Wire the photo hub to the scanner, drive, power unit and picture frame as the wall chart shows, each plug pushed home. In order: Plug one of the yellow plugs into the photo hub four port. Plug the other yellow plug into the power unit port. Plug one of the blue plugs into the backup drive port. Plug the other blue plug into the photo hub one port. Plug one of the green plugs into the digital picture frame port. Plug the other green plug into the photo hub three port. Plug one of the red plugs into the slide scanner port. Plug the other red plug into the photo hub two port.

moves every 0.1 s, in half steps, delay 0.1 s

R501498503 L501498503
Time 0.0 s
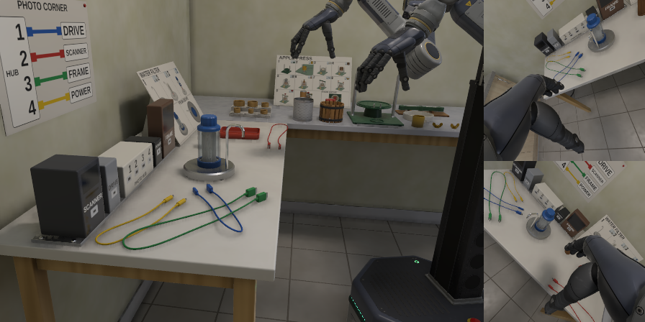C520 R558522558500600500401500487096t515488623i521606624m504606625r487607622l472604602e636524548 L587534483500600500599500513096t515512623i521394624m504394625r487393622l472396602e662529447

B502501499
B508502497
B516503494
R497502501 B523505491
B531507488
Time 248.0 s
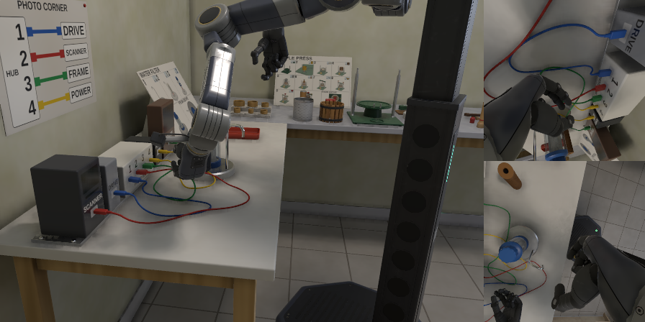C520 R514533530461570440540571558031t516515608i516579608m506544574r490540566l478539560e584478494 L463581480455510589494401508017t515469624i524437625m506437625r490460566l479460559e487502499

L556460465492500499500t500516500i500484500m500484500e490474488
L572448456490500498500i500488500e495486496
L574446455488502498500e497492497
L574446455490502498500e496496483
L573448455490500498500e492490471
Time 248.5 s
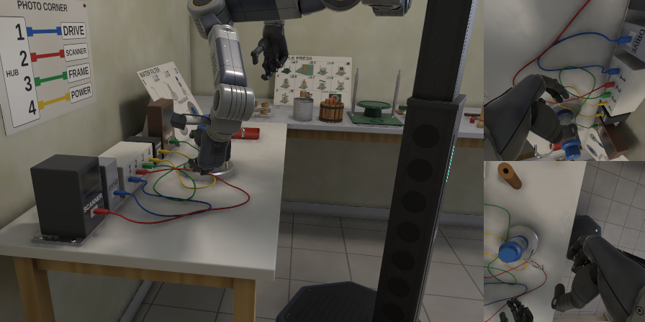C520 R514533530461570440540571558031t516515608i516579608m506544574r490540566l478539560e584478494 L476572472456518588492402516049t515485624i524421625m506421625r490460566l479460559e484495494

L573448455490500498500e484468451
L573446455490502498500e482450434
L573446455490502498500e486442422
L572448456490502498500e492446424
L549466471e496464447
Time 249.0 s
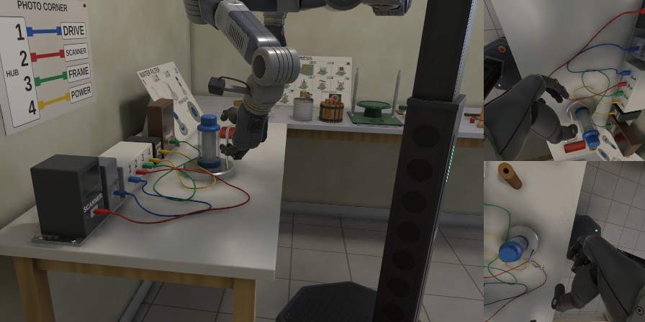C520 R514533530461570440540571558031t516515608i516579608m506544574r490540566l478539560e584478494 L496558459456527586490404525050t515486624i524421625m506421625r490460566l479460559e480485480

L521486491498500499500e501490479
Le501500498
hold
hold
hold
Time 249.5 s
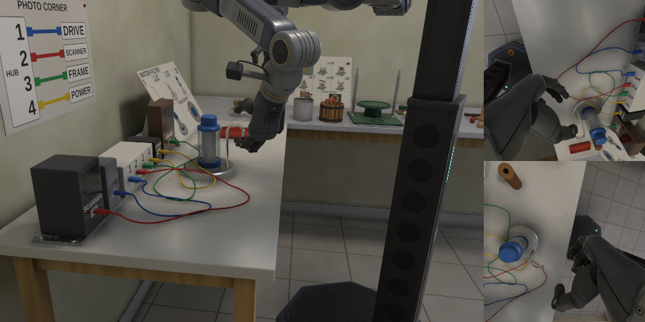C520 R514533530461570440540571558031t516515608i516579608m506544574r490540566l478539560e584478494 L502553456457530585489405528050t515486624i524421625m506421625r490460566l479460559e480481474

hold
hold
hold
hold
hold
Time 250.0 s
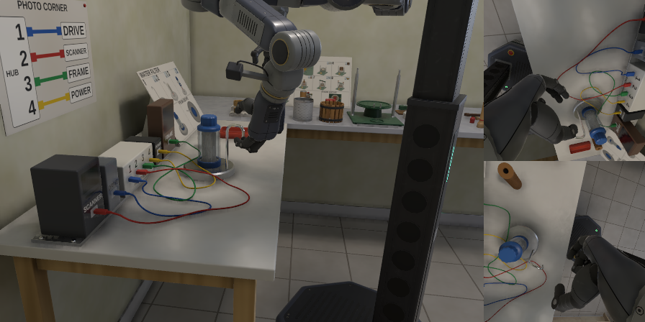C520 R514533530461570440540571558031t516515608i516579608m506544574r490540566l478539560e584478494 L502553456457530585489405528050t515486624i524421625m506421625r490460566l479460559e480481474

hold
hold
hold
hold
hold
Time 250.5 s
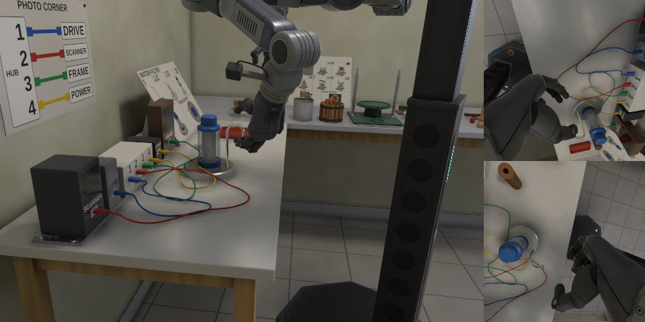C520 R514533530461570440540571558031t516515608i516579608m506544574r490540566l478539560e584478494 L502553456457530585489405528050t515486624i524421625m506421625r490460566l479460559e480481474

done
